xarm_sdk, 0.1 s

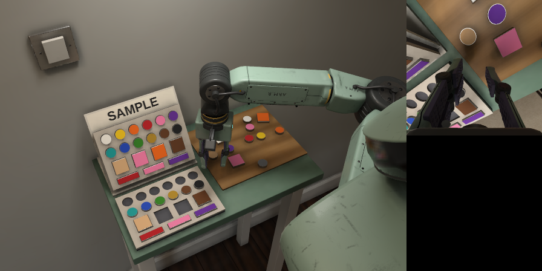R 634 -2 56, 0 0 -100, -64 -77 0, 34. Base. Camera 63 354 833, 61 -35 -72, -51 -86 -1
arm.set_servo_cartesian([634.1, -2.2, 56.5, -179.9, 0.3, -39.7])
arm.set_gripper_position(244)
base.move(0.0, 0.0, 0.0)

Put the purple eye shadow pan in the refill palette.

arm.set_servo_cartesian([650.9, -41.5, 56.8, -180.1, 0.2, -25.6])
